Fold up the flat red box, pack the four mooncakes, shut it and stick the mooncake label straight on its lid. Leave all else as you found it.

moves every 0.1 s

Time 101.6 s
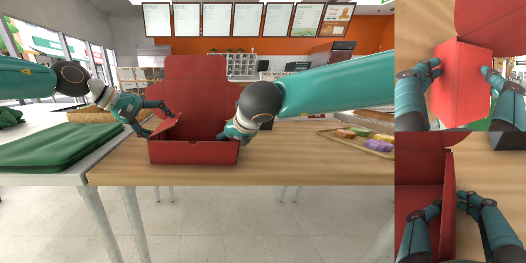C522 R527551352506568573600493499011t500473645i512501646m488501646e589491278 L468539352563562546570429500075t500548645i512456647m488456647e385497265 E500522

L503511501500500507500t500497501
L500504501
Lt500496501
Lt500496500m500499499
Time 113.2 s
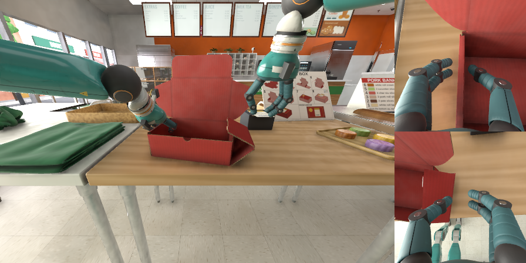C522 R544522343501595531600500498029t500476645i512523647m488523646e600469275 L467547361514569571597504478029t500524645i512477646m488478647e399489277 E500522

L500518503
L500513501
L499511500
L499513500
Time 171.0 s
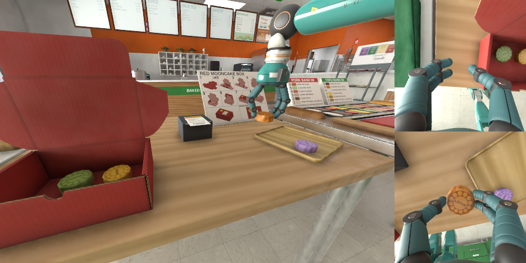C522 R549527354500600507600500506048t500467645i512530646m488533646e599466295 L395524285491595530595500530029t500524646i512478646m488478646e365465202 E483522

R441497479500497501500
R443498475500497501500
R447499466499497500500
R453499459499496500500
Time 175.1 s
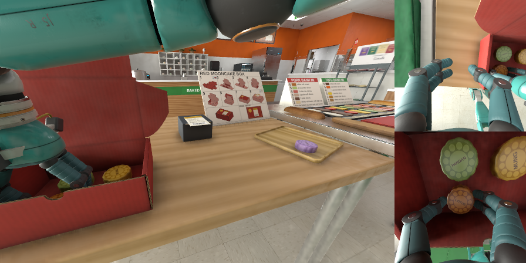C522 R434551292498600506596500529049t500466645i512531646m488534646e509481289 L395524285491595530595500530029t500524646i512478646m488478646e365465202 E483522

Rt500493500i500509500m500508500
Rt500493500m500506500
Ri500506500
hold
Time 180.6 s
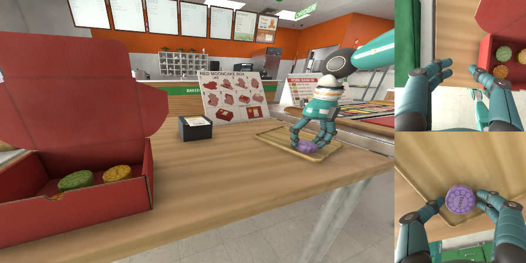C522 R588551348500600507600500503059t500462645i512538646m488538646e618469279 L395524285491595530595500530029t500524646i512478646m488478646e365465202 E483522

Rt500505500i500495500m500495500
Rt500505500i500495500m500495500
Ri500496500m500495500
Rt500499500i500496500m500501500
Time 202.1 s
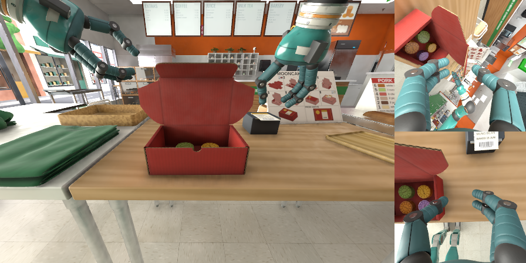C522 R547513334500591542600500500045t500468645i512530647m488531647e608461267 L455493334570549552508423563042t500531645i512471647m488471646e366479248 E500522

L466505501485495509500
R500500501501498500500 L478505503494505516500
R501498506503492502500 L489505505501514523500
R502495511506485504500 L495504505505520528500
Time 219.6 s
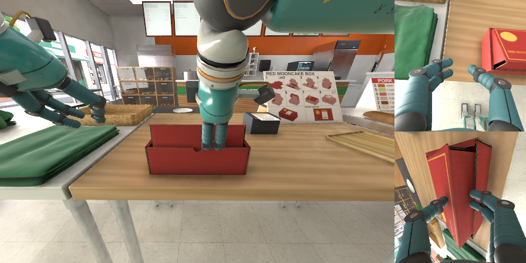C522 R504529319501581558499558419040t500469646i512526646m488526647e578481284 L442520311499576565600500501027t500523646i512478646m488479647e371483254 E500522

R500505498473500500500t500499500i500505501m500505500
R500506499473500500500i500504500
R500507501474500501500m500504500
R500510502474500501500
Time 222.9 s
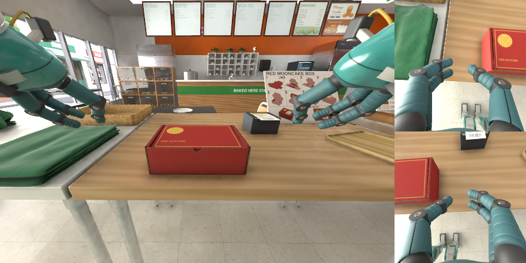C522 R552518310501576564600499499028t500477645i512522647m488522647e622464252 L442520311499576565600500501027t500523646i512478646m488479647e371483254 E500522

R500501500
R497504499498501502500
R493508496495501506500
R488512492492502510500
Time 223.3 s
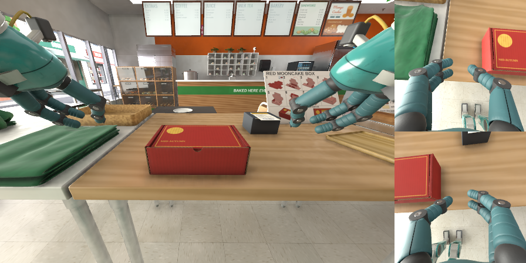C522 R549520309497579561600505498028t500477645i512522647m488522647e622465252 L442520311499576565600500501027t500523646i512478646m488479647e371483254 E500522

R483517488489504515500
R477520484486506519500
R472520481482508522500
R467518479479510526500
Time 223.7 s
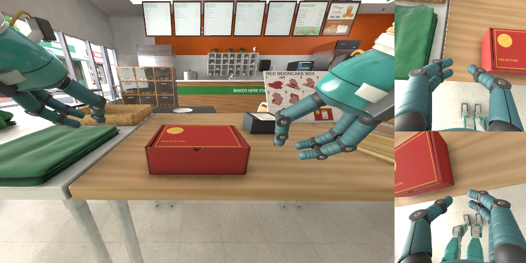C522 R538529301477588542593532483028t500477645i512522647m488522647e622469252 L442520311499576565600500501027t500523646i512478646m488479647e371483254 E500522

R462514477476513530500
R459508477473516533500
R457501480470520535500
R457492486466523537500
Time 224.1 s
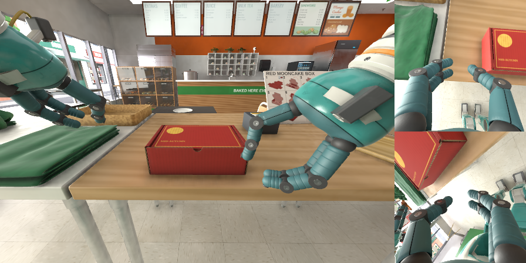C522 R519532291441579517559557443028t500477645i512522647m488522647e622478252 L442520311499576565600500501027t500523646i512478646m488479647e371483254 E500522

R460483495464526539500
R466475507463529540500e501524492
R474468520462531541500e500525491
R484462535463532542500e499528491
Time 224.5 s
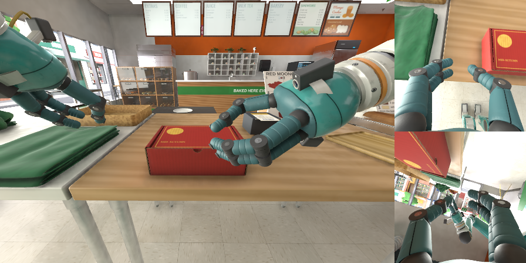C522 R505519296410540517495528404028t500477645i512522647m488522647e622489249 L442520311499576565600500501027t500523646i512478646m488479647e371483254 E500522

R496461548465532543500e497530492
R510461560468533543500
R524465568471534542500
R538475570473534540500
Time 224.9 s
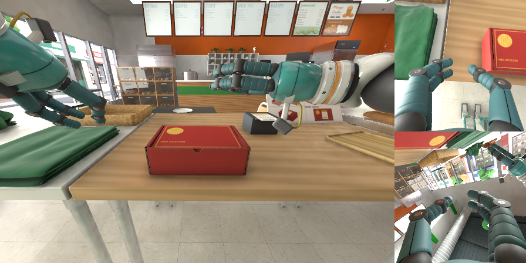C522 R511502324415497553451464420028t500477645i512522647m488522647e620502246 L442520311499576565600500501027t500523646i512478646m488479647e371483254 E500522

R551487568474535537500e491526495
R559502561474534534500e491524494
R563517552474533532500e490525493
R562528540475530528500e490524492
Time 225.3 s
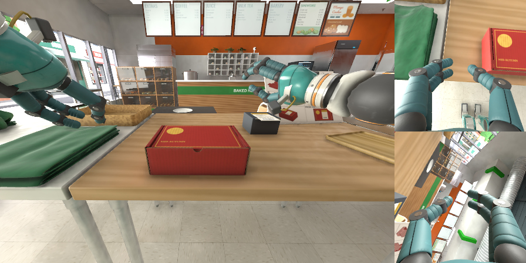C522 R538504350455492589455416470028t500477645i512522647m488522647e616512244 L442520311499576565600500501027t500523646i512478646m488479647e371483254 E500522

R559538529476528525500
R554542519478525522500
R546543511479522520500
R537540504481519516500e492515494
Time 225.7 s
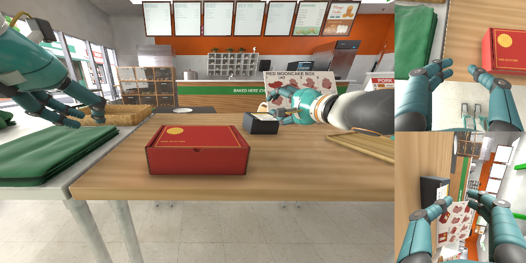C522 R561522358488515598483402512028t500477645i512522647m488522647e613519240 L442520311499576565600500501027t500523646i512478646m488479647e371483254 E500522

R529535499485516513500e492514494
R522530497488512510500e495510495
R515520497491508507500e497506497
R508512498494505504500e498503499
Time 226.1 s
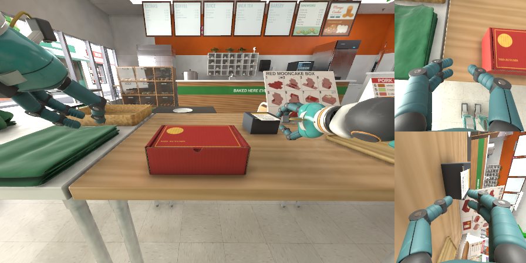C522 R570534356500530595500405530028t500477645i512522647m488522647e611524238 L442520311499576565600500501027t500523646i512478646m488479647e371483254 E500522

R503504500
hold
hold
hold
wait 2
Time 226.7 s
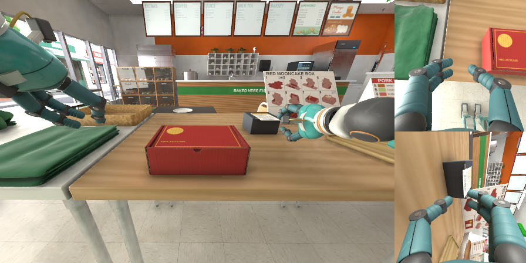C522 R570535357501531595501405531028t500477645i512522647m488522647e611524238 L442520311499576565600500501027t500523646i512478646m488479647e371483254 E500522

R497503514508500500500
R494507527515500500500
R494508527511500500500
R497503522
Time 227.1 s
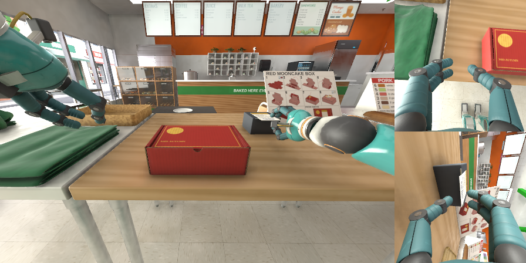C522 R568537366501518598500402518028t500477645i512522647m488522647e602531240 L442520311499576565600500501027t500523646i512478646m488479647e371483254 E500522

R500500519
R501502517
R501502510
R500501504
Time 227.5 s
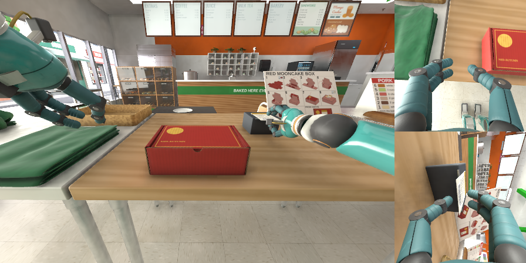C522 R569537372501517598500402517028t500477645i512521647m488522647e599530245 L442520311499576565600500501027t500523646i512478646m488479647e371483254 E500522

hold
L500500500
Rt500504500i500495500m500495500
Rt500505500i500494500
Ri500494499m500494499
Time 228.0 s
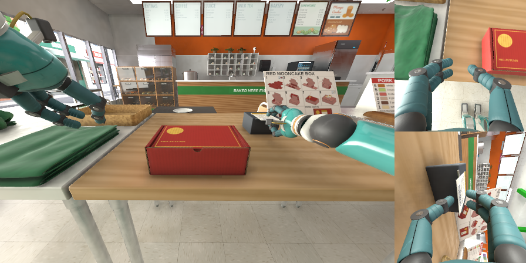C522 R569537372501517598500402517020t500481645i512517647m488518647e598530246 L442520311499576565600500501027t500523646i512478646m488479647e371483254 E500522

Rt500505500i500494499m500494499
Rt500505500i500494500m500495500
Rt500505500i500495500m500496500
Rt500505500i500495500m500496500
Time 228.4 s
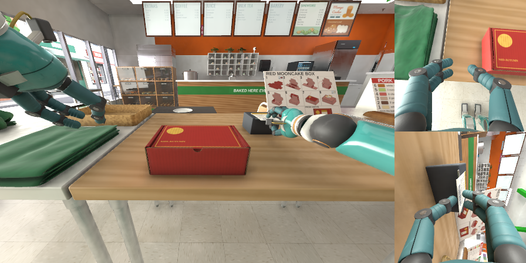C522 R569537372501517598500402517009t500486645i512511647m488513646e598531246 L442520311499576565600500501027t500523646i512478646m488479647e371483254 E500522

Rt500505500i500494500m500495500
Rt500505500i500495500
Rt500505500i500495500m500496500
Rt500505500m500495500
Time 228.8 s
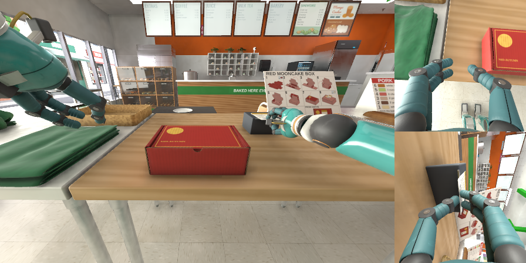C522 R569537372501517598500402517000t500491646i512507647m488508646e598531246 L442520311499576565600500501027t500523646i512478646m488479647e371483254 E500522

Rt500499500i500499499m500495500
Rt500504498i500495498m500498499
R500500500t500509495i500492496m500495497
Rt500514493i500490495m500493496
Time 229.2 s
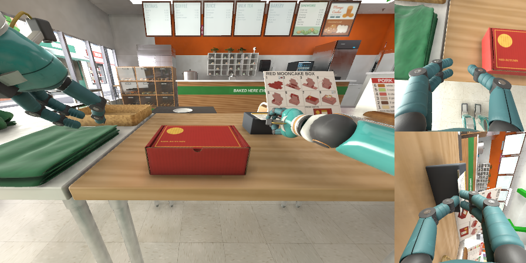C522 R569537372501517598500402517000t500492645i512506647m488506646e598530245 L442520311499576565600500501027t500523646i512478646m488479647e371483254 E500522

R500499499 Lt500496500i500503500m500504500
R500495496i500490495 Lt500495500i500504500m500505500
R500490491 Lt500495500i500504500m500505500
R500486488t500511495i500490496m500492496 Lt500495500i500504500m500505500
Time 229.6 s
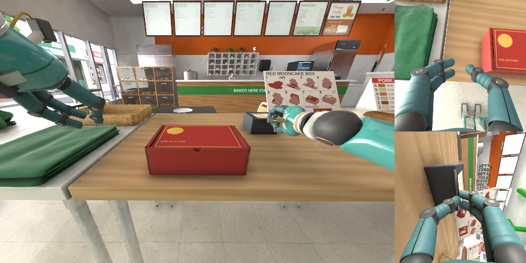C522 R569534370501518598500402518000t500493644i512505646m488507646e600530245 L442520311499576565600500501018t500518645i512482646m488483647e371483254 E500522

R500483486e513494494 Lt500495500i500504500m500505500
R499481486e513492495 Lt500495500i500504500m500505500
R499480485e513492494 L502500502499500500500t500495500i500504500m500505500
R500478483e513492494 L511499508496501497500t500495500i500504500m500505500
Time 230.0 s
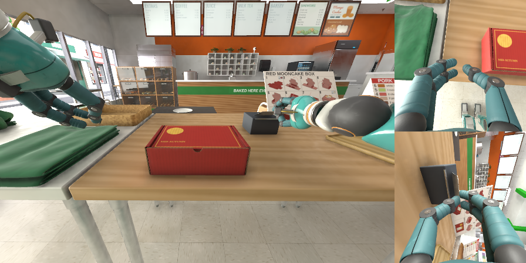C522 R568526363501517598501402517000t500493645i512505646m488506646e605527242 L443520311500577564600500500008t500512645i512486646m488489647e371483254 E500522

R500477481e514492493 L520499515492502494500t500495500i500504500m500505500
R497475479e513492493 L525498519491502493500t500495500i500504500m500505500
R491476476e510494494 L526497519491502493500t500495500i500504500m500505500
R476484475500500499500e498503498 L526498519491503493500i500504500
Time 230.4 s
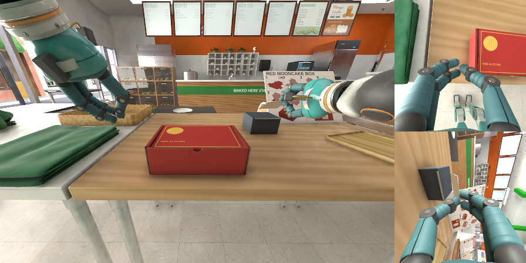C522 R566516353501517598500402517000t500493645i512505646m488506646e611524239 L454519319510585552599490498000t500506646i512491646m488494647e378485263 E500522

R460493475e484513504 L525498519491503493500i500505500
R452496476e476518507 L525498519491502492500i500505500
R451498476e472519509 L525499519491502492500t500496498i500501499m500504498
R452497476e470518510 L525499519491502493500t500493497i500503498m500506497
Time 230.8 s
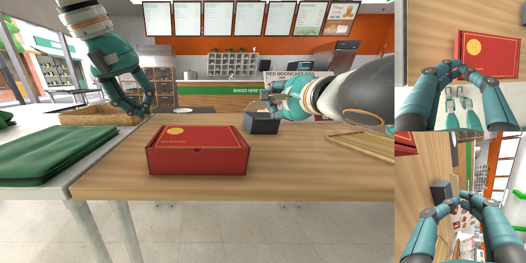C522 R545515342501517598500402517000t500493645i512505646m488506646e602531242 L465519327521589540598479497000t500505645i512494646m488496647e388486270 E500522

R452497475e467517510 L525499518491503493500t500490495i500505497m500508496
R451499476e464517510 L526498518491503493500t500494498i500503499m500505498
R451502478500499500500e462516508 L525498519491502493500t500498499i500501500m500502499
R450504479e460515506 L525499519491502492500i500500501
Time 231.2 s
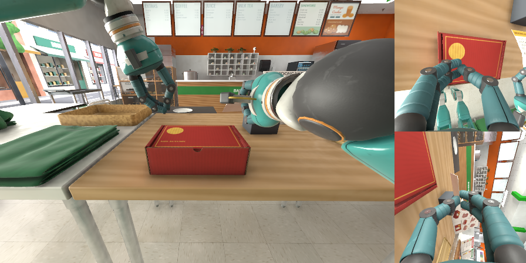C522 R524514332501517599500401517000t500493645i512505646m488506646e586538246 L477518335531591526595468498000t500504645i512494646m488496646e399487278 E500522

R451505479e458512505 L525498519492502492500t500499499i500501500
R450507479e458511503 L525499518492502493500t500498499i500501499m500503499
R454507481e460508502 L524499517492502494500i500501499
R472504488 L515499511495501496500
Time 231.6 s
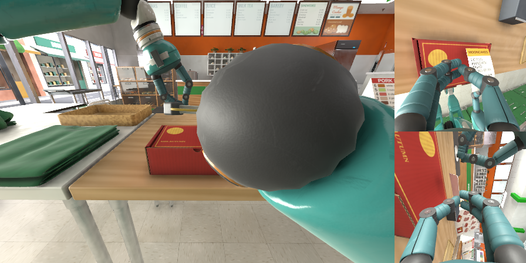C522 R504517324501517599500401517000t500493645i512505646m488506646e568543247 L487518342541590513591459499000t500504645i512494646m488496646e412486283 E500522

R491502496
hold
hold
R501506500493500500500 L504505500500500500500
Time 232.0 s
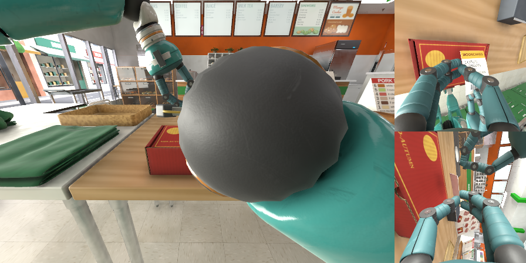C522 R503518324501518598500402518000t500493645i512505646m488506646e566543247 L488518343542590513591458500000t500504645i512494646m488496646e414486284 E500522

R501511499485500500500 L508508500499501500500
R500513498482500500500 L510510499
R500513498482500500500 L511509499499500499500
R500513498483500500500e489496507 L510510500499500499500
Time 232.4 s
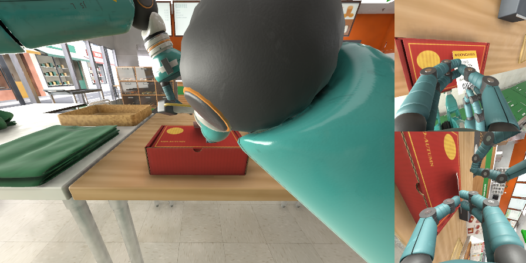C522 R503524323501543590500410543000t500493645i512505646m488506646e561543249 L492522342542590511590457500000t500504645i512494646m488496646e416488284 E500522

R500512499484500500500 L510508500499501500500
R500511500484500500500 L506505499
R500510500485500500500
R500506500491500500500
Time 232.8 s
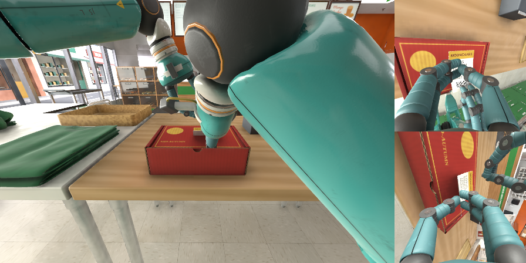C522 R503529322501562579500421562000t500493645i512505646m488506646e556541251 L494524342542590510591458499000t500504645i512494646m488496646e419489285 E500522

R500502500497500500500 L500500500
hold
hold
R496500502500501500500 L506505497498500500500
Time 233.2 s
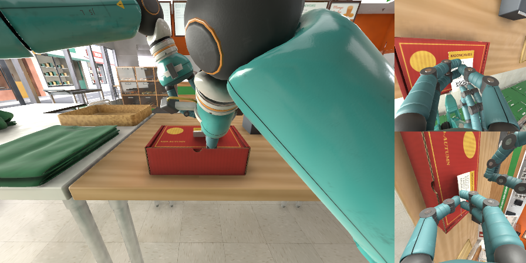C522 R503529323501563578501422563000t500493645i512505646m488506646e555541252 L495524342542590510591458499000t500504645i512494646m488496646e419489285 E500522

R493500504500502500500 L512511494497501500500
R494502503498502500500 L515514493497502500500
R497505502495501500500 L513512493497501500500
R498507502493501500500 L508508495
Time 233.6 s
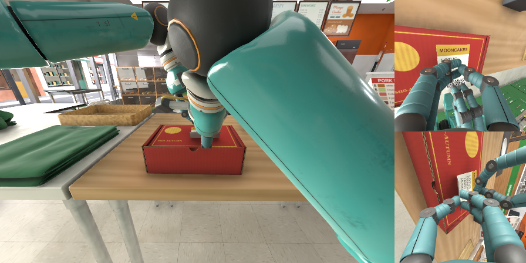C522 R501531324502567575502425567000t500493645i512505646m488506646e552540253 L501529339542590505591458500000t500504645i512494646m488496646e423491285 E500522

R499507501493500500500
R500505501495500500500
hold
hold
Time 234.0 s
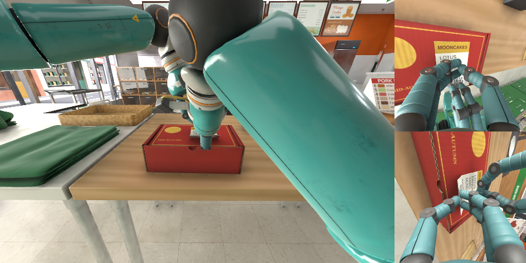C522 R501532324502571571502429571000t500493645i512505646m488506646e550539254 L501530339542590505591458500000t500504645i512494646m488496646e423491285 E500522

hold
L500505500
L500510499
L500512498
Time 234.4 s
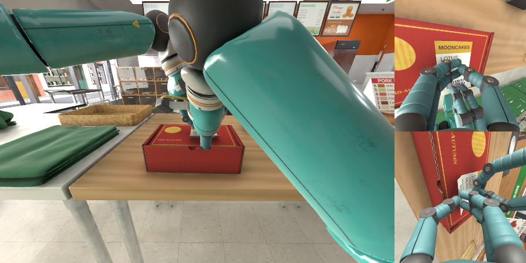C522 R501532324502571571502429571000t500493645i512505646m488506646e550539254 L501532338542590505591458500000t500504645i512494646m488496646e423493285 E500522

L501511498
L500512499
R501501501 L500512499
L500507499
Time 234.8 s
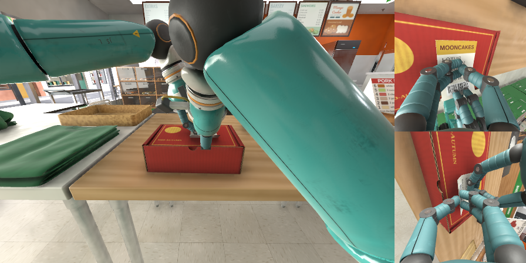C522 R501532324502571571502429571000t500493645i512505646m488506646e550539254 L501536338543590506590457500000t500505645i512496645m488498645e423495284 E500522

hold
hold
R501499502t500509496i500492497m500495498 L501507500
R501498503t500503499i500497499m500498499
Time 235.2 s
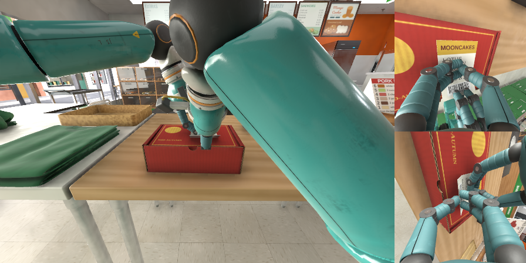C522 R501532324502571571502429571000t500493645i512505646m488506646e550539254 L501536338543590506590457500000t500505645i512497644m488498645e422495284 E500522

R501497503t500499500i500501500m500501500 Lt500497499m500500501
R501496502t500498500i500502500m500502500
R500495501501500500500t500497500i500504500m500504500 Lt500497499m500499501
R500495500t500496499i500505500m500505500 Lt500497498
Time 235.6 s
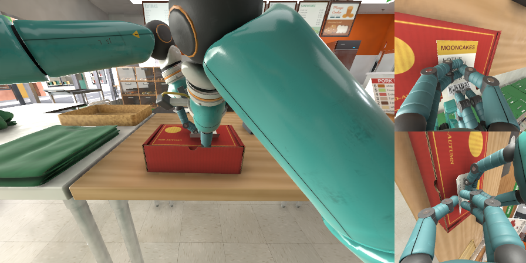C522 R501531324503570571502429570002t500489646i512508647m488509646e550538255 L500536338543590505590457500000t500505645i512497644m488499645e422495284 E500522

R500494499501500500500t500493499i500509500m500507500 Lt500498498
R500492498502500500500t500493499m500506501
R500489496503500500500t500495499 L501507500
R500487493504499500500 Lm500498501
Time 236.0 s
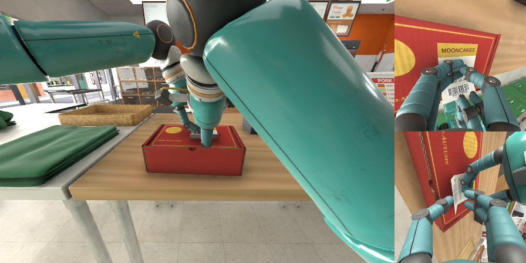C522 R501528324503568573502427568020t500478646i512515647m488515646e550538255 L501536337543590505590457499000t500507645i512498644m488500644e422495284 E500522

R501488488505499500500t500501498 Lt500497499
R502489482505500500500t500504498m500501500
R504490478506500500500t500507497 Lt500497499
R504490479506500501500t500509497 Lm500496502
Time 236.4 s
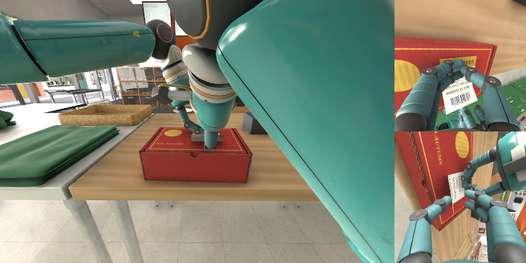C522 R503525317503562579502421562023t500475647i512516647m488516646e552540253 L501536337543590505590457499000t500507645i512499644m488501644e422495284 E500522

R502493486504500501500t500510497 L498508501500500501500
Rt500511496e502499502 L498508501t500497499
R500500499t500503500
Rt500499501
